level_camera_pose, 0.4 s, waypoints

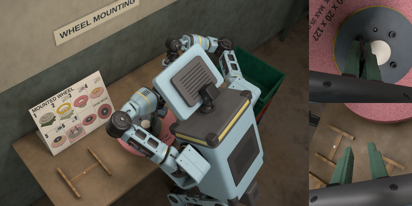R 196 1524 1249, 4 84 -55, -97 16 18, 24. L 93 1578 1004, -13 95 -27, -92 -1 40, 6. Base. Camera 1733, 5 81 58, 100 -6 0
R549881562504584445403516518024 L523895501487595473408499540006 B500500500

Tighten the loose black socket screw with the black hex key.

L523895500489597477408500540000
